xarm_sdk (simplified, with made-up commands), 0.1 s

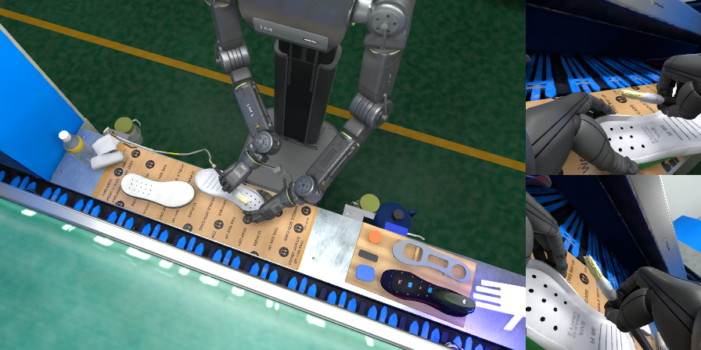R 441 -75 60, 26 -32 -91, 87 -33 37, 0, tips 12 36 102, 16 43 104, 4 41 104, -11 39 102, -23 46 91. L 449 4 26, -14 -75 -64, -98 18 -1, 70, tips 14 2 104, 17 -80 106, 3 -81 105, -10 -82 102, -23 -78 90. Base. Camera 781 188 1252, -33 -14 -93, -34 94 -2
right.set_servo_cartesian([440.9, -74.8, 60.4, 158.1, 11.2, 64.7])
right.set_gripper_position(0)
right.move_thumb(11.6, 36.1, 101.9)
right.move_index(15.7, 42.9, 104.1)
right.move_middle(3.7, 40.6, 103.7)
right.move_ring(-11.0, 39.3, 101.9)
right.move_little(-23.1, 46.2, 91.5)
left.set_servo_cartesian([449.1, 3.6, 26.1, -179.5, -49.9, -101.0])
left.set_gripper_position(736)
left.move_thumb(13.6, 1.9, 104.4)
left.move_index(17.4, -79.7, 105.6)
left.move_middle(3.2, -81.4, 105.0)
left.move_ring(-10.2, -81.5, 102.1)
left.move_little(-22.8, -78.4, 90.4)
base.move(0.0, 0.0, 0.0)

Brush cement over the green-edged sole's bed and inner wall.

right.set_servo_cartesian([446.3, -58.0, 59.9, 157.7, 10.8, 63.8])
right.move_thumb(14.9, 50.8, 95.0)
right.move_index(16.8, 31.6, 99.0)
right.move_middle(3.9, 37.9, 102.2)
right.move_ring(-11.0, 39.1, 101.8)
right.move_little(-22.7, 46.4, 91.9)
left.set_servo_cartesian([449.2, 3.5, 25.4, -179.9, -49.9, -100.7])
left.set_gripper_position(574)
left.move_thumb(13.6, -5.6, 105.0)
left.move_index(17.4, -77.0, 105.9)
left.move_middle(2.9, -79.3, 105.1)
left.move_ring(-10.2, -79.9, 102.2)
left.move_little(-24.6, -78.2, 90.5)
